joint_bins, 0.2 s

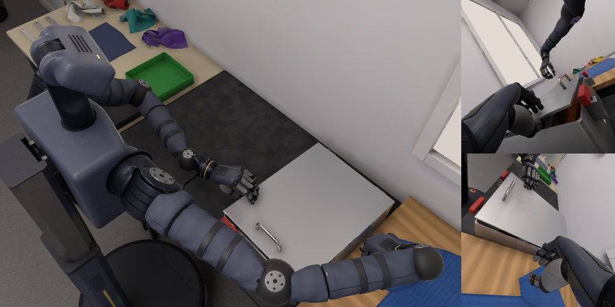R joints 44 77 -28 49 105 -100 -101, 416 -646 1013, 4 -9 -100, 33 94 -7, 24, tips 15 27 124, 21 67 125, 4 66 125, -13 67 122, -27 69 109. L joints 53 8 -101 102 -41 -28 97, 348 -264 947, 21 -73 -65, -25 61 -75, 16, tips 16 -32 124, 21 -62 125, 4 -63 126, -12 -62 122, -28 -64 109. Torso joints 737. Base. Camera -145 -738 2062, 41 45 -79, 73 -68 -1

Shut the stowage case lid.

130 127 128 127 127 127 128 64 128 128 128 128 128 128 128 128 128 128 128 128 128 128 128 128 131 128 130 127 129 129 0 127 125 127 129 130 127 128 127 128 128 130 128 128 130 128 127 128 128 128
